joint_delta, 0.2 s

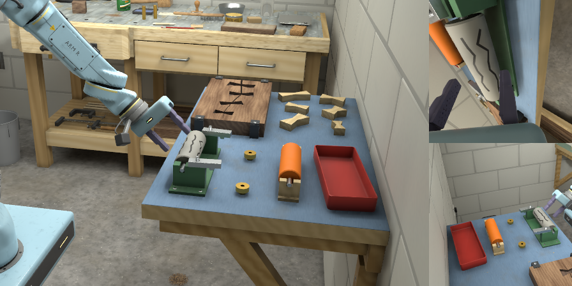R joints -28 4 14 136 -94 33 18, 425 202 62, 71 1 -71, -71 0 -71, 57. Torso joints 369. Camera 683 -867 571, -12 90 -42, 99 15 3

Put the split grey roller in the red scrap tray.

R506528493495447495547500
